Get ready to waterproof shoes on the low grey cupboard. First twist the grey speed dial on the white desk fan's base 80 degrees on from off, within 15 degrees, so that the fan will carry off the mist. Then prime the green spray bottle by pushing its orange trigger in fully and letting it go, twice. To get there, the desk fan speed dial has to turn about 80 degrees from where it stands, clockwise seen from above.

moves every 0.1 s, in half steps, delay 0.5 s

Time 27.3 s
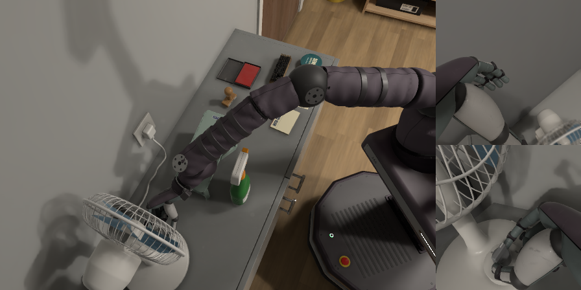C563 R445740301491565425401500511013t517521639i516559640m507538566r491536557l477536552e546655367 L537666240411513543545510589114t515524637i521391641m504391640r487390636l472389618e676630208

Rt503515497i501487496
Rt501500500i500499500
Rt500498500i500502500
Rt500496500i500504500
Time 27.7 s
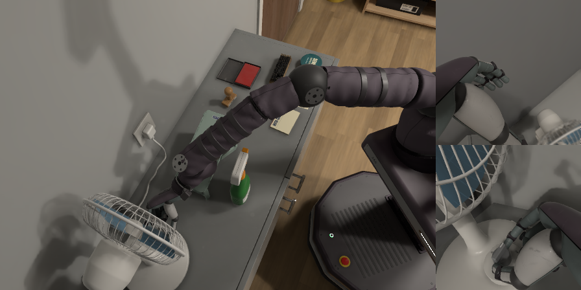C563 R445740301491565425401500511013t517521639i516559640m507538566r491536557l477536552e546655367 L537666240411513543545510589114t515524637i521391641m504391640r487390636l472389618e676630208

R502500501t500491500i500510500m500499503r500499503l500499503
Rt499493500i499510500m500499507r500497507l501497506
Rt499497500i499506500m500499507r500496508l501497507
Rm500500507r500498508l501498506
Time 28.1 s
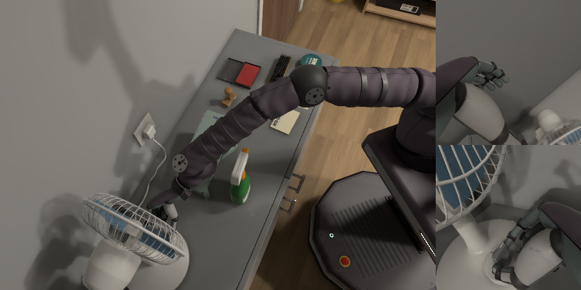C563 R445740301491565425401500511014t516520640i516560641m507538566r491536557l477536552e546655367 L537666240411513543545510589114t515524637i521391641m504391640r487390636l472389618e676630208

R502488510t500493500i500508500m500499506l500499504
R503472522m500499505r500500503
R506448542m499499503r500500502l500500501
R509424562t500498500i500501500l500500501
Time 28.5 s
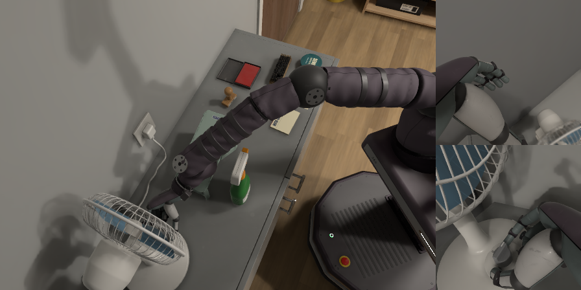C563 R445740300492565425401500511027t516512640i516570641m507537569r491534561l477534555e546655367 L537666240411513543545510589114t515524637i521391641m504391640r487390636l472389618e676630208

R515404575498502500500m500500501
R522390579498506500500
R537384573498514499500t500488500i500512500
R556382560496524499500t500477500i500524500
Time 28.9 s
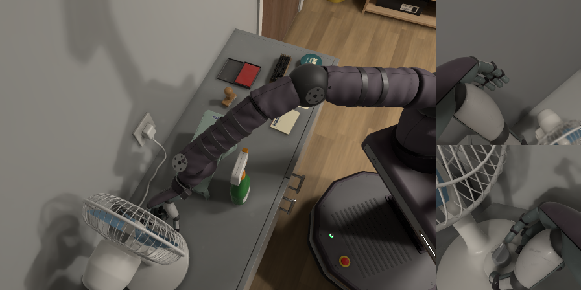C563 R445739301492565425401500511036t515506640i515578641m507536578r491532569l478532562e546654367 L537666240411513543545510589114t515524637i521391641m504391640r487390636l472389618e676630208

R575384545493532498500t500478499i500525500
R590392529493540498500t500487498
R599398516493544498500t500494498
R605404506493548496500
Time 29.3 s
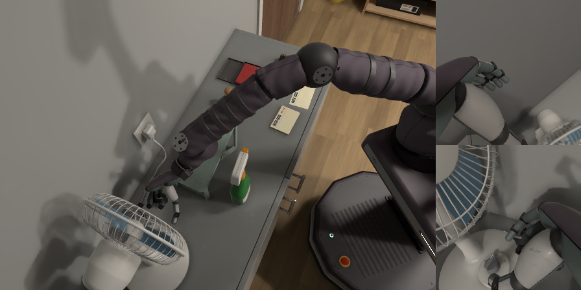C563 R447726311491565424401500512038t515504640i515579641m507535580r491532570l478532562e550643374 L537666240411513543545510589114t515524637i521391641m504391640r487390636l472389618e676630208

R606408504493548496500
R606408502491548496500
R606410502491548498500
R603410501491550498500
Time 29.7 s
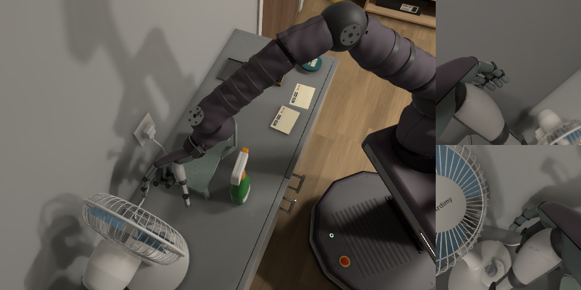C563 R454710319481563424403501525075t515481639i515605641m507535580r491532570l478532562e562624383 L537666240411513543545510589114t515524637i521391641m504391640r487390636l472389618e676631208

R599416502493550498500
R598424502493550496500
R594436503491550496500
R592446504491550496500
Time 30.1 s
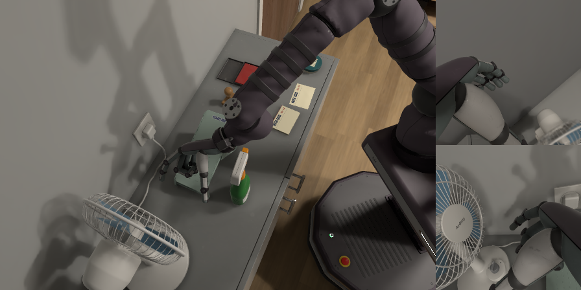C563 R470693321461560430414505551080t515477638i515607641m507535580r491532570l478532562e577611390 L537666240411513544545510589114t515524637i521391641m504391640r487390636l472389618e676631208

R588458505491550498500
R582468506491550498500
R578480507491550498500
R574492508491550496500
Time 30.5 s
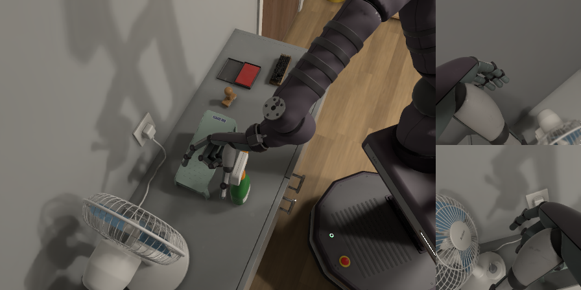C563 R485679322444557440431508572080t515477638i515607641m507535580r491532570l478532562e590602390 L537666240411513543545510589114t515524637i521391641m504391640r487390636l472389618e676631208

R572506508491550496500
R570516509491550496500
R566528510491550498500
R563538511493550498500
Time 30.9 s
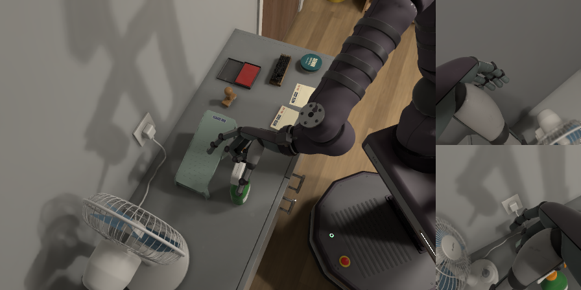C563 R498672323431555454453513587080t515477638i515608641m507535580r491532570l478532562e597598389 L537666240411513543545510589114t515524637i521391641m504391640r487390636l472389618e676630208

R559544512493552498500
R559546512493550498500
R557546512491550498500e452526458
R555546513491548498500
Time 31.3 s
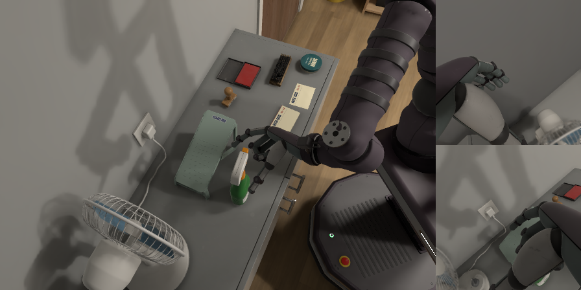C563 R509672326421555471477518596080t515477638i515608641m507535580r491532570l478532562e597598386 L537666240411513543545510589114t515524637i521391641m504391640r487390636l472389618e676630208

R549540512493542498500
R538534511493534498500
R529522507496524499500
R516512506498514499500
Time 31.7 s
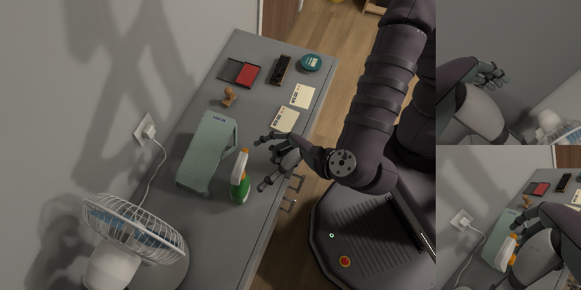C563 R518678328417555491504522597080t515477638i515608641m507535580r491532570l478532562e590600379 L537666240411513543545510589114t515524637i521391641m504391640r487390636l472389618e676630208

R509504504
hold
hold
hold
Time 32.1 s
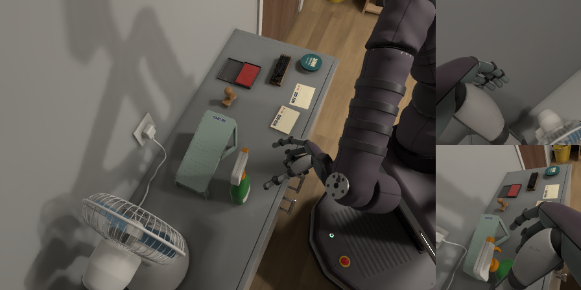C563 R526685331417556508527526593080t515477638i515608641m507535580r491532570l478532562e584604374 L537666240411513543545510589114t515524637i521391641m504391640r487390636l472389618e676630208

hold
R500500502
R499500502
hold
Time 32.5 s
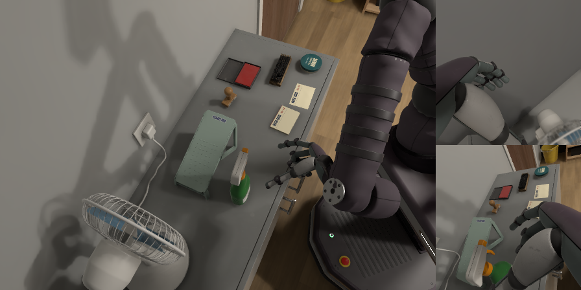C563 R528686332418556513533527591080t515477638i515607641m507535580r491532570l478532562e583605372 L537666240411513543545510589114t515524637i521391641m504391640r487390636l472389618e676630208

hold
hold
hold
hold
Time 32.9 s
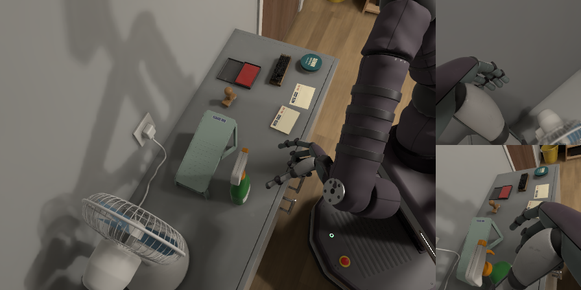C563 R528687332418556513533527591080t515477638i515607641m507535580r491532570l478532562e583605372 L537666240411513543545510589114t515524637i521391641m504391640r487390636l472389618e676631208

hold
hold
hold
hold
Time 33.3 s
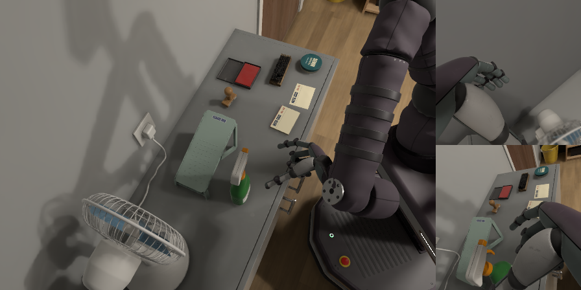C563 R527687332419556513533527591080t515477638i515607641m507535580r491532570l478532562e583605372 L537666240411513543545510589114t515524637i521391641m504391640r487390636l472389618e676631208

hold
hold
hold
hold
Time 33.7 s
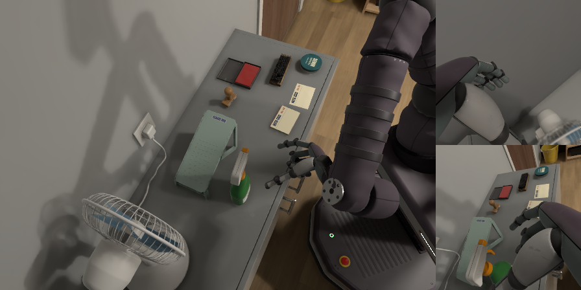C563 R527687332419556513533527591080t515477638i515607641m507535580r491532570l478532562e583605372 L537666240411513543545510589114t515524637i521391641m504391640r487390636l472389618e676631208

hold
hold
hold
hold
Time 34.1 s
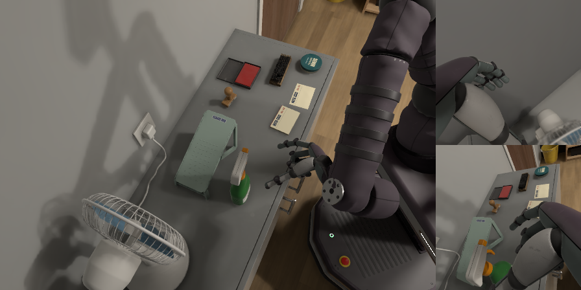C563 R527687332418556513533527591080t515477638i515607641m507535580r491532570l478532562e583605372 L537666240411513543545510589114t515524637i521391641m504391640r487390636l472389618e676630208

hold
hold
hold
hold
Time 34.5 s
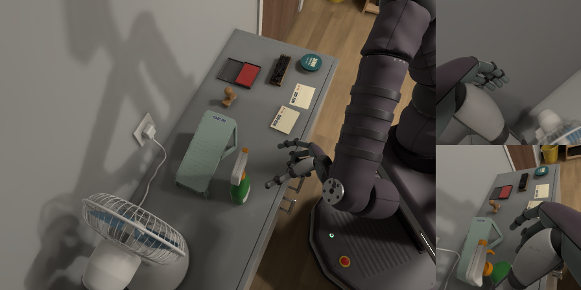C563 R527687332418556513533527591080t515477638i515607641m507535580r491532570l478532562e583605372 L537666240411513543545510589114t515524637i521391641m504391640r487390636l472389618e676631208

hold
hold
hold
hold
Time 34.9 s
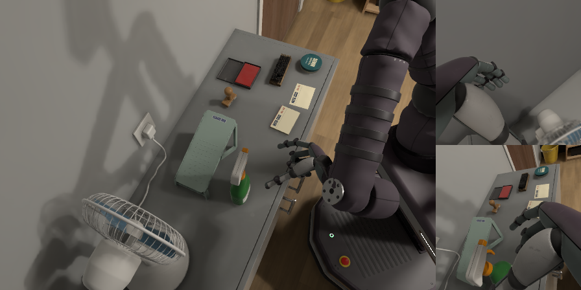C563 R527687332418556513533527591080t515477638i515607641m507535580r491532570l478532562e583605372 L537666240411513543545510589114t515524637i521391641m504391640r487390636l472389618e676631208

hold
hold
hold
hold
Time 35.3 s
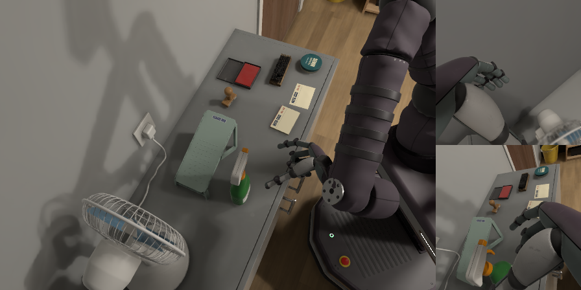C563 R527687332418556513533527591080t515477638i515607641m507535580r491532570l478532562e583605372 L537666240411513543545510589114t515524637i521391641m504391640r487390636l472389618e676631208

hold
hold
hold
hold
